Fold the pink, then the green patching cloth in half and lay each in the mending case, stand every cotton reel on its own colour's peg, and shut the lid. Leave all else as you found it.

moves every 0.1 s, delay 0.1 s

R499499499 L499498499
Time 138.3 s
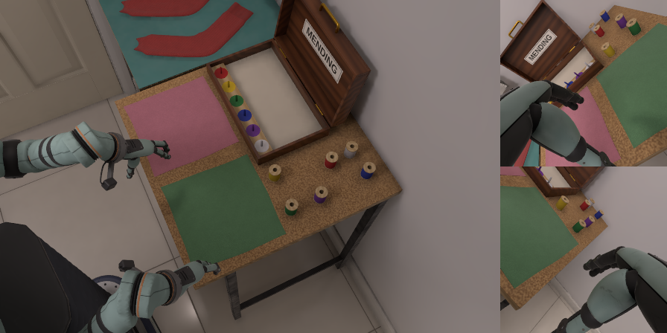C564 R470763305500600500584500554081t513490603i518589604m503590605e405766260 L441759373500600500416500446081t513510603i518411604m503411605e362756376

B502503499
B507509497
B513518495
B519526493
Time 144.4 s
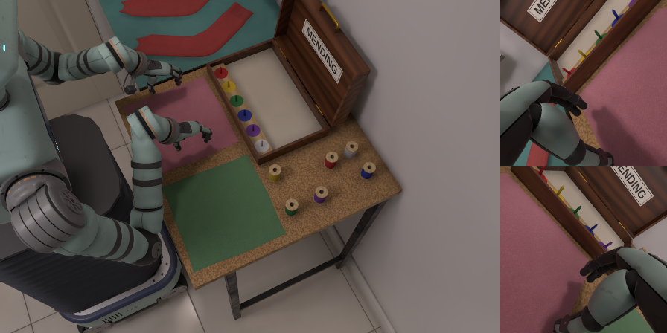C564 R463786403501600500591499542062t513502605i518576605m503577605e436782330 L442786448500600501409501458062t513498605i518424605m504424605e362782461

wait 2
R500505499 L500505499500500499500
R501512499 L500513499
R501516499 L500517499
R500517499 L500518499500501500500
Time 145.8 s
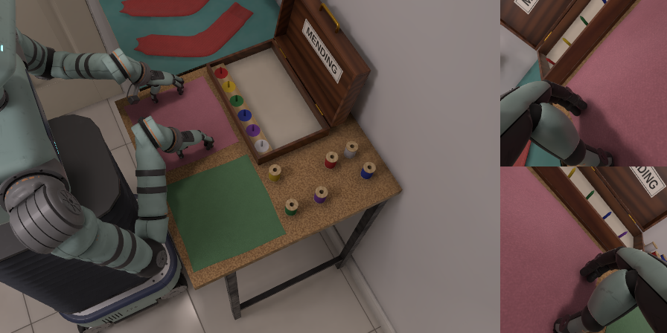C564 R463797402501600500591499542062t513503605i518576605m504577605e440781323 L442797447501600500409501459062t513498605i518424605m504423605e357780465

R500501500t500502500i500496501m500497501 L500501499t500498500i500504500m500503500
Rt500505500i500494500m500495500 Lt500495500i500506500m500505500
Rt500505500 Li500506500
Ri500496500m500495500 Li500506500m500505500
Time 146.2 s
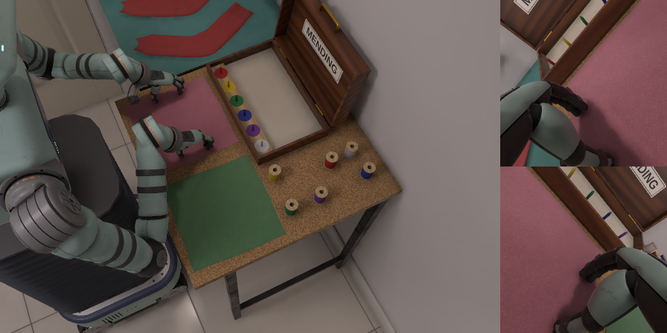C564 R463797402501600500591499542060t513502604i518572605m504576605e440781323 L442797447501600500409501459059t512498604i518428605m503424605e357780464

Ri500495500m500499500 Lt500494500i500506500
Rt500506500i500495500 Li500506500m500505500
Rt500501500 Li500505500m500505500
Ri500495500 Lt500499500i500505500
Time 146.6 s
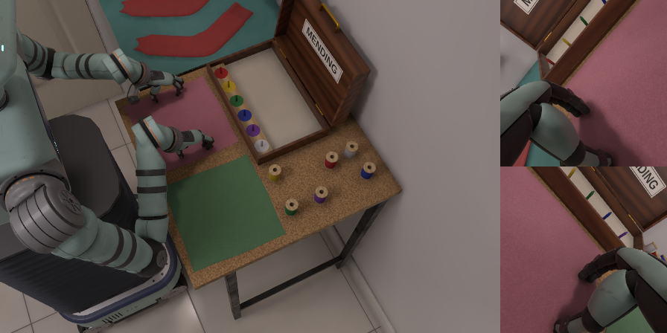C564 R463797402501600500591499542058t513502604i518569605m504576605e440781323 L442797447501600500409501459055t512497604i518434605m503425605e357780464

Ri500495500 Li500505500m500505500
hold
Ri500495500 Li500504500m500505500
Li500505500
Lm501500500
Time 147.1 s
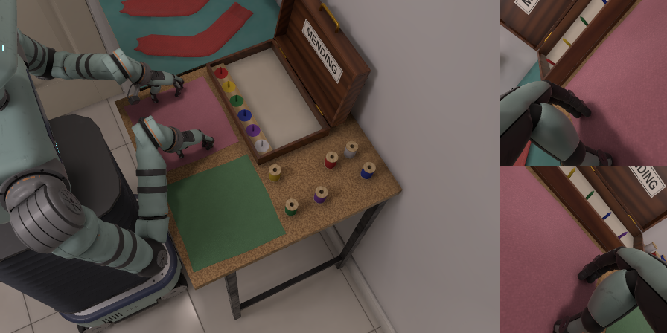C564 R463797403501600500591499542058t513501604i518568605m504575605e440781323 L443797447502600501409502459053t512498604i518438606m503428605e357780464

Rt500506501i500497500m500499501 Li500505500m500499500
Rt501514500i500492499m500496500 Lt501493500i500504499m500501500
R499501499500500501500t501522499i500487498m500493500 Lt501485500i500509498m500505500
R499501499t501524498i500487498m500492499 Lt501477498i500514496m500508499
Rt501523497i500490498m500491499 Lt501476498i499514497m500509499
Rt501520496i499491498m500490499 Lt502477497i499510498m500509499
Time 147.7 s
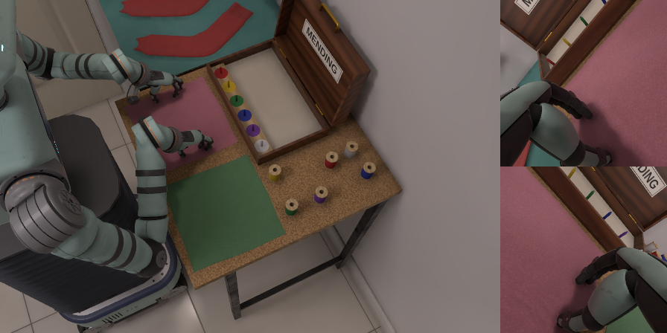C564 R463797402500600500591500542040t513511605i518557604m504571605e440781323 L442797447501600500409501459043t512493604i518445604m503431605e356780464

Rt501518496i499492498m500490499 L501500501t502481496i500508498m500508499
R501499500t501512497i500492499m500490499 Lt502483496i500507498m500507499
Rt501508498i500493499m500490499 Lt501489497i500507498m500507499
Ri500494499m500492499 Lt500493499i500506500m500506500
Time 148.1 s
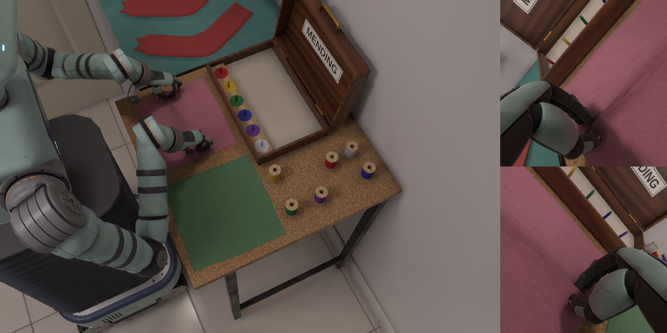C564 R463797402500600500591500542011t514532601i517548602m504562604e440781323 L443797447501600500409501459010t514471601i517457601m503441603e357780464

Rt500506499i500494499m500493500 L498498499t500493498i500507499m500506500
Rt501507498i500493498m500494500 L499498499t500491498i499508499m500505500
Rt501508498i500493498m500495500 Lt500489496i499509497m500505499
R500499500t501509497i499491497m500495499 Lt501488496i499510496m500505499
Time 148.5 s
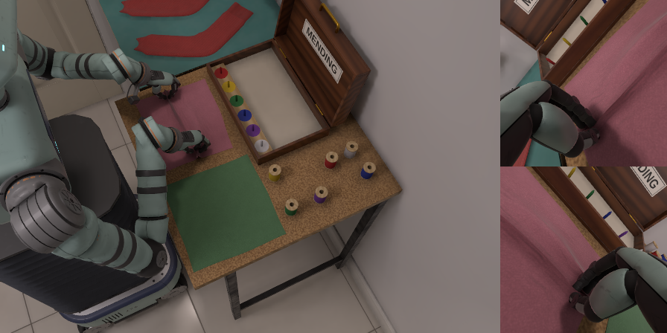C564 R463797402500600500591499542004t514533601i518545603m504554604e440781323 L442797447501600500409501459005t514471602i518459603m503447603e356780464

Rt500510497m500495499 Lt501487495i500511496m500505499
Ri499490497 Lt501486495i499511496
Rt501511496m500496499 Li498511496m500502500
Rt501512495i500489496m500495498 L499499499t501485495i498512495m500502500
